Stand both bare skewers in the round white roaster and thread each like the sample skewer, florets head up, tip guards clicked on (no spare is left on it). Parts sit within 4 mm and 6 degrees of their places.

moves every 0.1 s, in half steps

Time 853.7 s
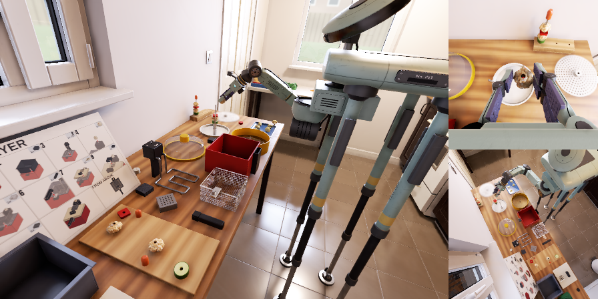C528 R502587561438574526538500592038e615591550

hold
hold
hold
R486500504e492492504
R474500510e482488506
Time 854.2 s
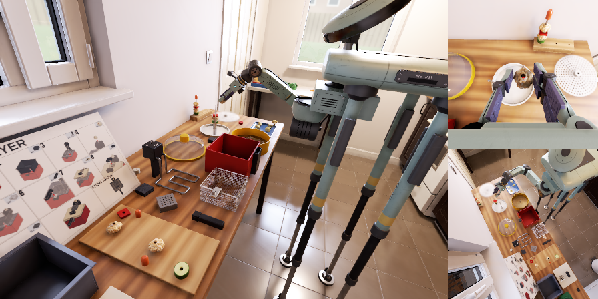C528 R501587561438574526538499592038e615590551

R462504515e471492510
R461510517e470496509
R473520511
R489526504
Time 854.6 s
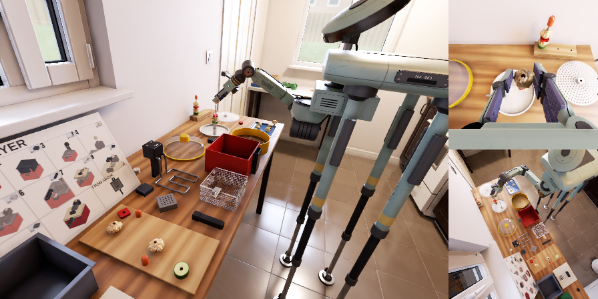C528 R493589564438574526538499592038e609589552

R498542499
R500552500
R500556500
R500552500
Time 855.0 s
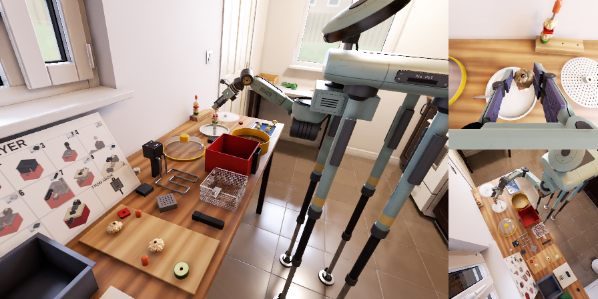C528 R493600564438574526538499592038e611597551

R502538501
R503522500
R501508498
hold
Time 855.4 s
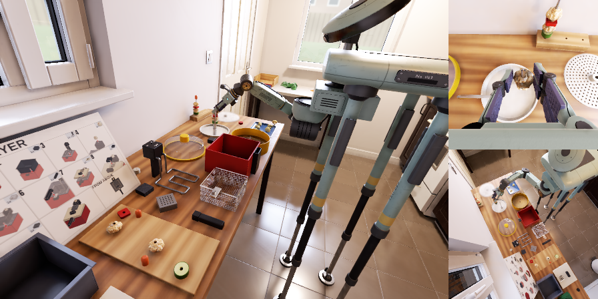C528 R493605564438574526538499592038e612601550

hold
hold
R500498500500500500510
hold
R500500500
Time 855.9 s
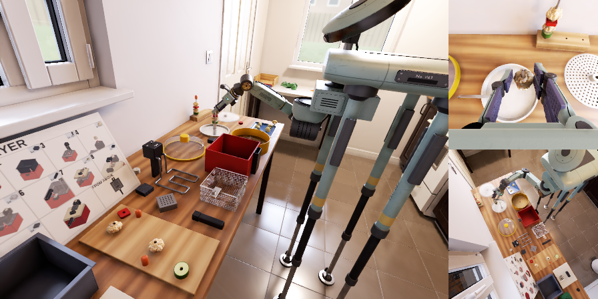C528 R493605564438574526538499592043e612601550

hold
hold
hold
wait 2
R508492496
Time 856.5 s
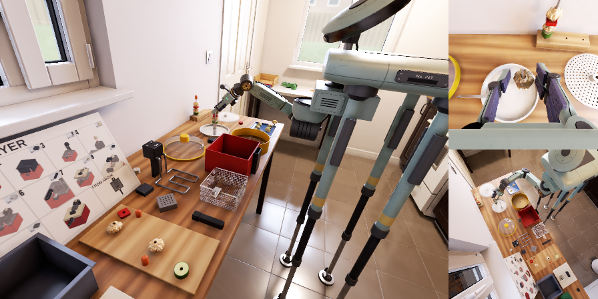C528 R494605564438574526538499592048e612601550

R520480491
R539462483e531478494
R554450472e540472492
R557442451e536468491
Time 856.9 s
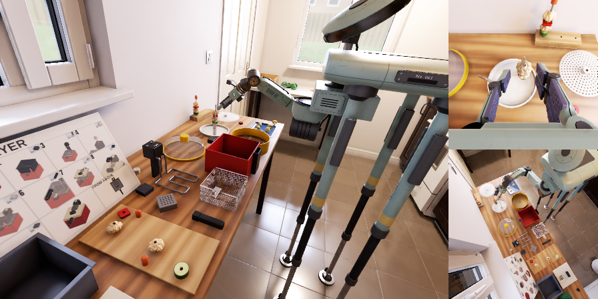C528 R501598560438574527539499592048e618597549

R545442431498498499500e527470496
R522454407498488499500e504466501
R495470388498482499500e484470510
R473484381498480499500e458466517
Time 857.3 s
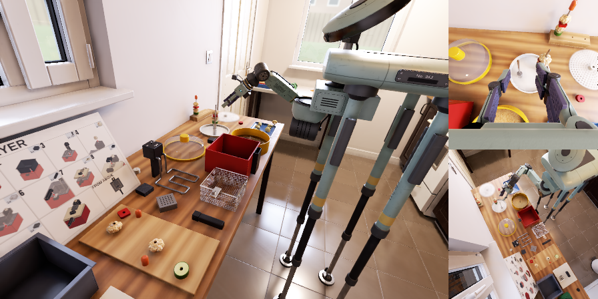C528 R506587538436574521531499595048e620590549

R459496376500480497500e439468525
R453504377500482497500e423462525
R453506377498482499500e414462520
R455504381500482500500e411458515
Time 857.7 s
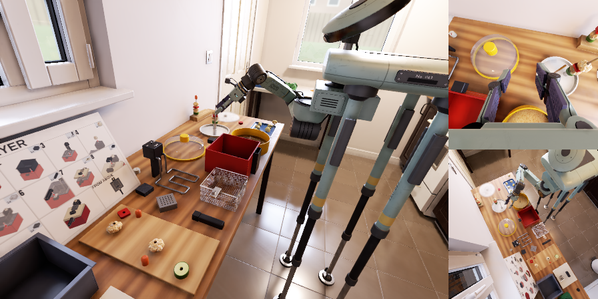C528 R497588512435575512518499598048e604581553

R456504377500482500500e402452510
R460506375498482499500e397452504
R463508375498482499500e389454495
R466508380500482500500e389456485
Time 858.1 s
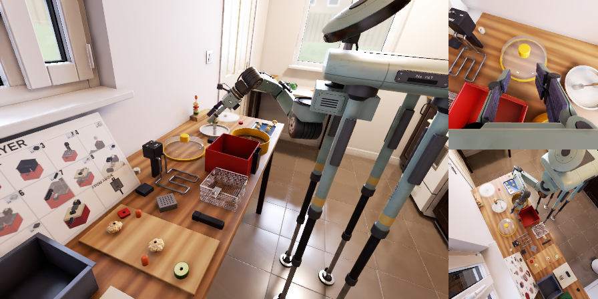C528 R489589484435576504505498600048e581570554

R467506375500482500500e384454475
R470506375498482499500e384458465
R473508375498480499500e387462455
R477510373497480500500e392464446
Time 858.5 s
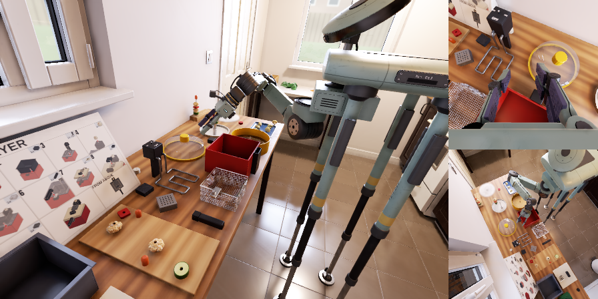C528 R484591460435576497493498600048e555560545

R480510373499480502500
R484510374500480500500
R487512373498480499500
R491512372498480499500
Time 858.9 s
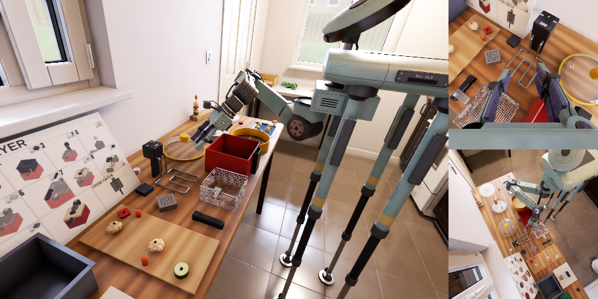C528 R480593432437576487478499598048e533554529

R494512374500480500500e421482413
R498514372500478500500e415512408
R503514376498478499500e421532407
R505518373498480499500
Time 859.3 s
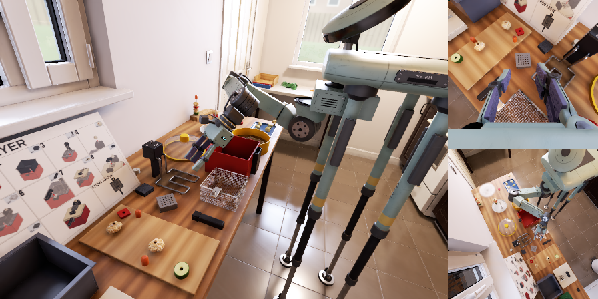C528 R480597401441577476462499592048e514555508

R507518377500482500500
R510518374500482500500
R510522377498484499500
R507528377498484499500e469512398
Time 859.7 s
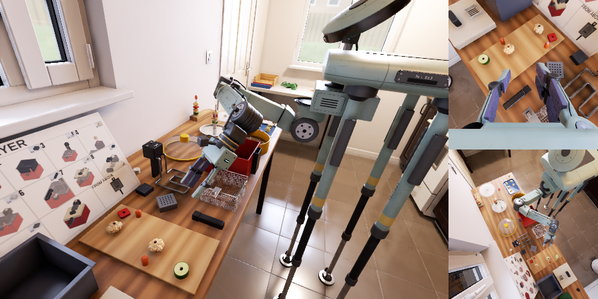C528 R483601373445578469450499587048e504556484

R506532381498482499500e478514403
R505534386497482500500
R500540395499480502500
R496540412500482500500
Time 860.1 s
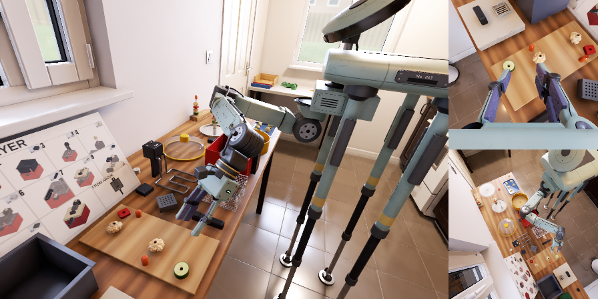C528 R484610349450578462439499579048e501561463

R497538428498486499500
R494530447497490500500
R494520469497492500500
R494512485
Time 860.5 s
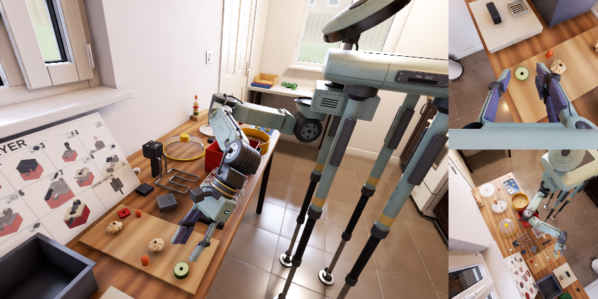C528 R484615338453578458433500575048e500566454

R498506493500498500500
R500502497
hold
hold
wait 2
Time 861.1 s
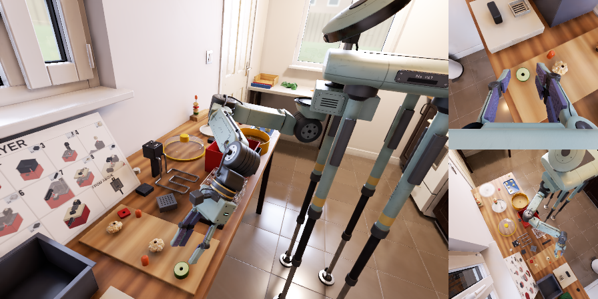C528 R484616338454578458433500574048e500567453

R497508497
R495518496
R492534494e499508494
R489544491e499516489
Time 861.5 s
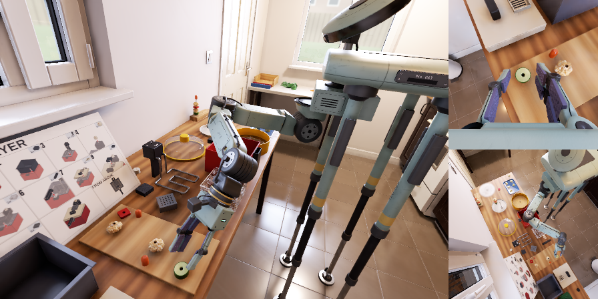C528 R483621337454578458433500574048e500568452

R489538491
R492530494
R497520497
R498512499
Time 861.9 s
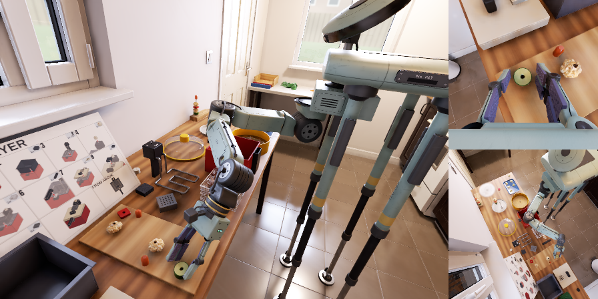C528 R481627335454578458433500574048e500572451

hold
hold
R502500501500500500484
hold
R500500500
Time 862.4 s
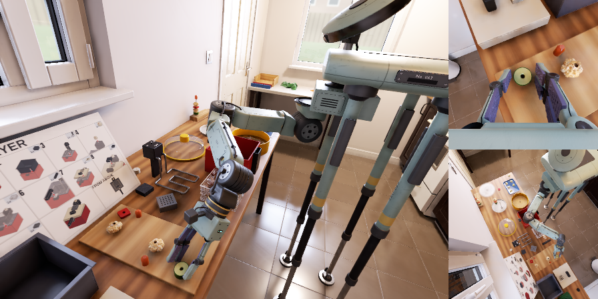C528 R481627335454578458433500574043e500573451

hold
hold
hold
hold
hold
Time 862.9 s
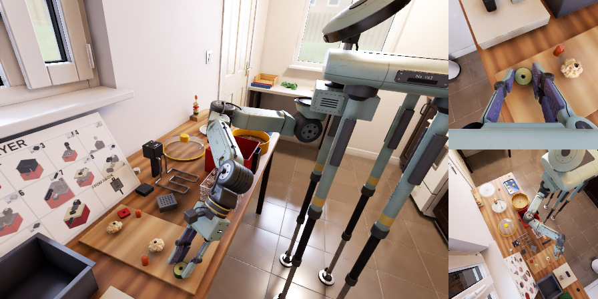C528 R481627335454578458433500574034e500573451

R500488503500502500500
R501472506500504500500
R500446513500508500500
R497424523500512500500
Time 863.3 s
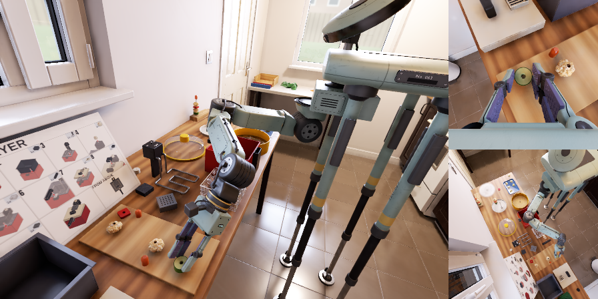C528 R481621337452578460436500576034e500569451

R489416542500514500500e507448526
R481418562500516500500e508446545
R475428585500518500500
R468442603500518500500
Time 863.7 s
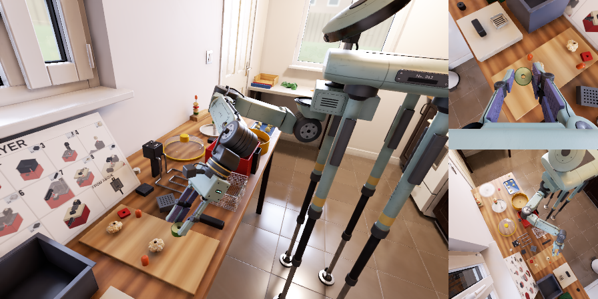C528 R477603350448578465445500584034e501559461

R463462612500518500500
R463474619501518498500e516482595
R469480621501518498500
R474480621502518501500
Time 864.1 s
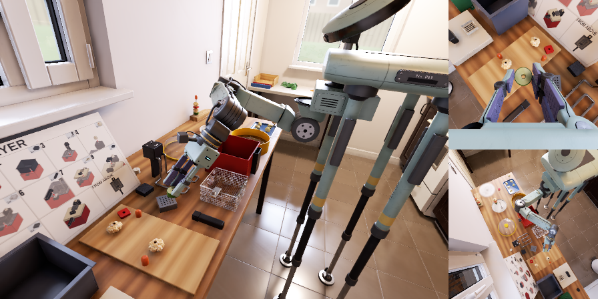C528 R471597372444578472455500589034e504555482

R481482621502518501500
R488484626501520498500e540492597
R496486626501520498500e547490595
R502486625500518500500e553498594
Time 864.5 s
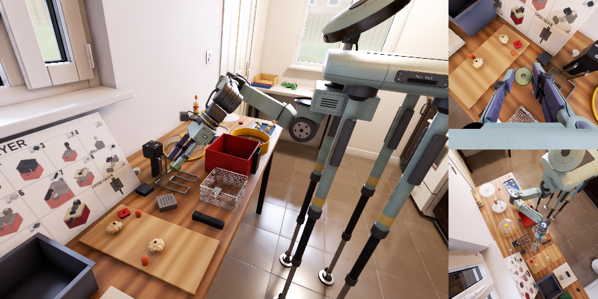C528 R467593402440578481470500595034e512554503

R508488627500518500500e560502595
R515490628501518498500
R520490624501518498500
R524492623500518500500
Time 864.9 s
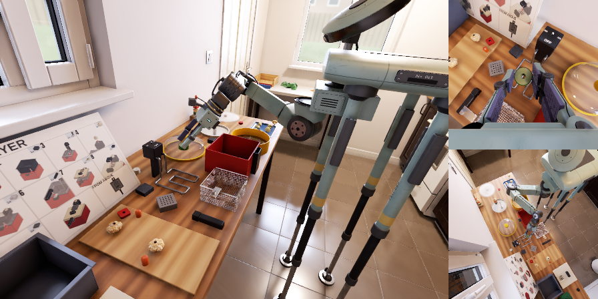C528 R470590429438578488482500598034e526556524

R530494625500518500500e587518581
R534496623501516498500e595518577
R540496620501516498500e598524569
R544496621501516498500e606528563
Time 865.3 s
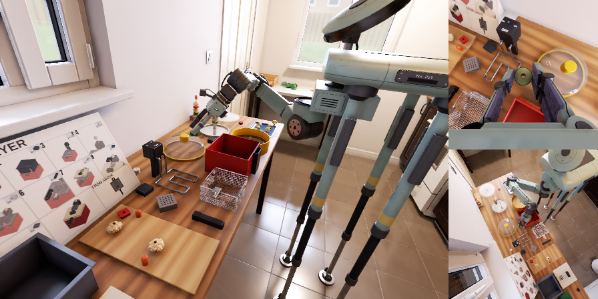C528 R476589453437578495493500600034e546561541

R547496620500516500500
R548498616500514500500
R548498616501514498500
R548500616501516498500e615542526
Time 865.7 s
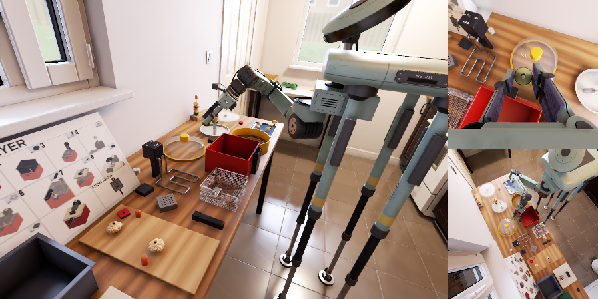C528 R486588479437578502504500600034e570571552

R545500619500516500500e620544517
R544498621500516500500
R538498621501516498500
R532498616501514498500
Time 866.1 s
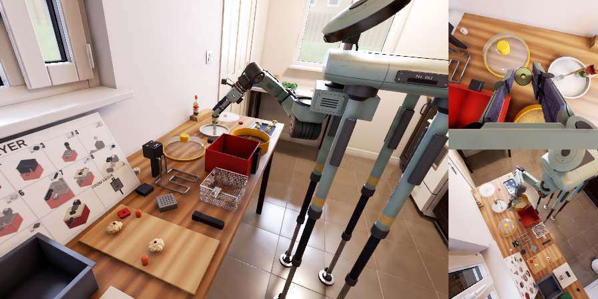C528 R495587505438578509515501599034e594581555

R527500612e573540490
R523500609e566540489
R517500594e547530489
R510500580
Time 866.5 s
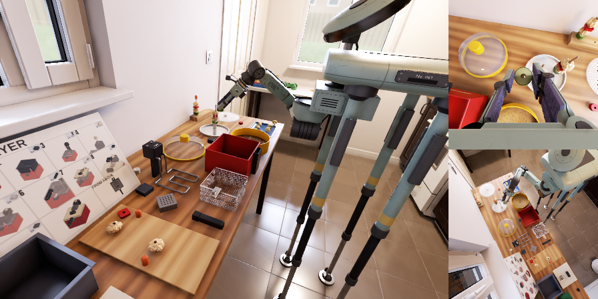C528 R501587531439578512520501598034e608590553

R506500559
R503500538
R502500520
R500500510
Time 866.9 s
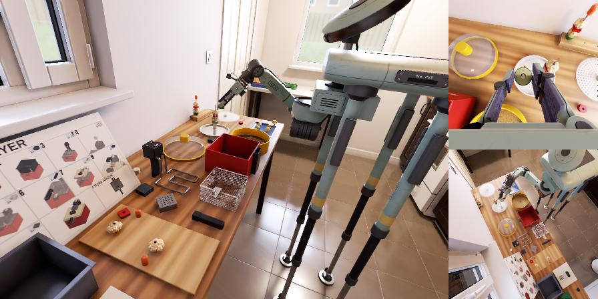C528 R502587540439578512520500598034e610592552

R499498504502502501500
hold
hold
hold
hold
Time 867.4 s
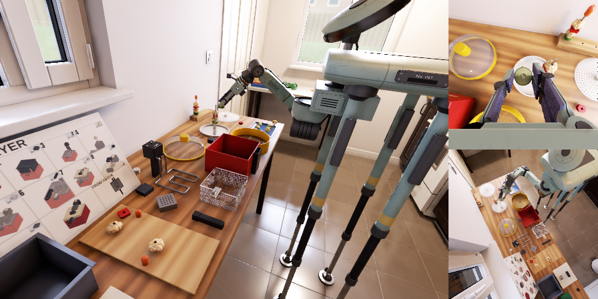C528 R502587541438578513521500598034e610592552

R490502502
R479504504
R469508506
R467512506
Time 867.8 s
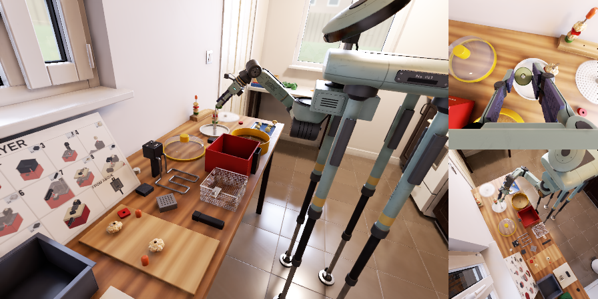C528 R498588542438578513520500598034e607592553

R476518504
R492524501
R500534500
R502544501e513526493
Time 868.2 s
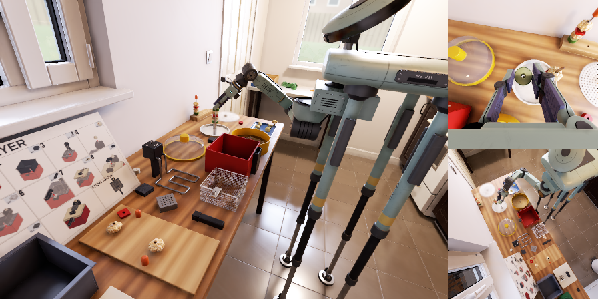C528 R495592542438578513520500598034e606595552

R502558501e516534490
R500568500e516546487
R500572500e515552484
R500574500e517548483
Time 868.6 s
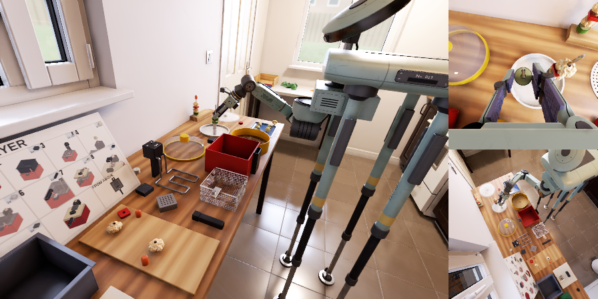C528 R495608542438578513521500598034e609605550

R501560498
R501544498
R500528500
R502516501
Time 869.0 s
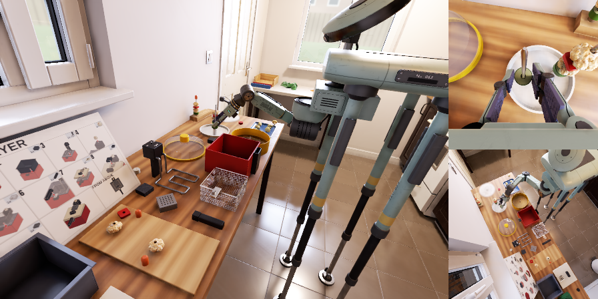C528 R495618542438578513520500598034e612612547

R502506501
hold
hold
R498500499500500500509
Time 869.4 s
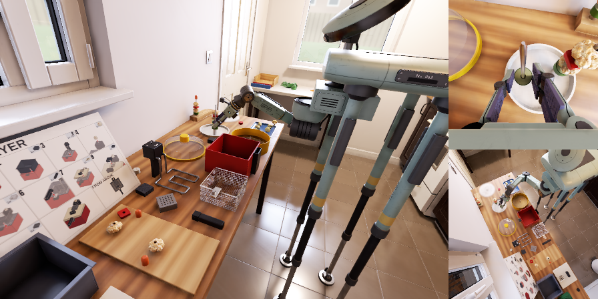C528 R495619542438578513520500598034e612612547

hold
R500500500
hold
hold
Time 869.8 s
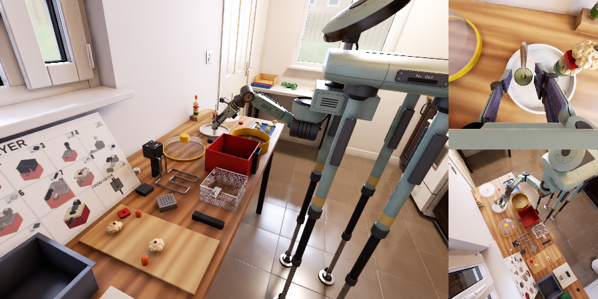C528 R495619542438578513520500598043e612612547

hold
R508490499
R518478497
R535458492
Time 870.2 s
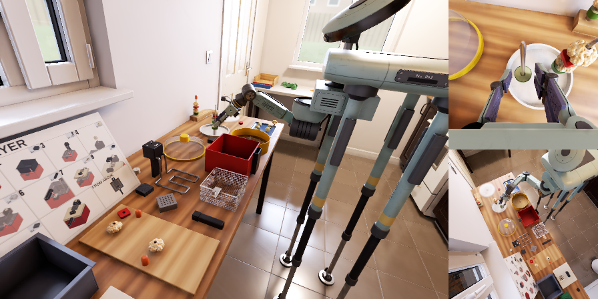C528 R497616542438578513520500598043e613611547

R550440486
R554428477
R551422466498500499511
R533428447e503442513
